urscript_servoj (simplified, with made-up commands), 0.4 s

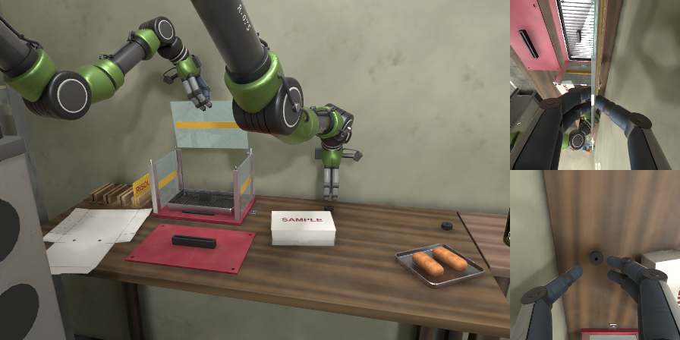R joints 18 32 49 22 -46 145, 687 -393 62, 0 0 -100, -99 -11 0, 34, tips 0 -26 145, 12 25 146, -12 25 147. L joints -14 34 83 13 -72 -158, 697 -21 311, -2 -45 -89, 100 -5 0, 0, tips 0 6 144, 12 -8 146, -12 -8 146. Torso joints 694. Base. Camera -353 -436 488, 92 24 -33, 24 -97 -2
right: servoj([0.3207, 0.5567, 0.8604, 0.3756, -0.8004, 2.5337])
right: rq_move(186)
right: set_thumb([0.000, -0.026, 0.145])
right: set_index([0.012, 0.025, 0.146])
right: set_middle([-0.012, 0.025, 0.147])
left: servoj([-0.2449, 0.5969, 1.4542, 0.2273, -1.2568, -2.7582])
left: rq_move(255)
left: set_thumb([0.000, 0.006, 0.144])
left: set_index([0.012, -0.008, 0.146])
left: set_middle([-0.012, -0.008, 0.146])
set_torso([0.694])
set_base([0.000, 0.000, 0.0000])

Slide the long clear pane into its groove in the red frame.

right: rq_move(187)
right: set_middle([-0.012, 0.025, 0.146])
left: servoj([-0.2455, 0.6001, 1.4279, 0.2283, -1.2336, -2.7629])
left: set_thumb([0.000, -0.021, 0.126])
left: set_index([0.012, 0.017, 0.132])
left: set_middle([-0.012, 0.017, 0.132])
set_base([0.000, 0.000, 0.0003])
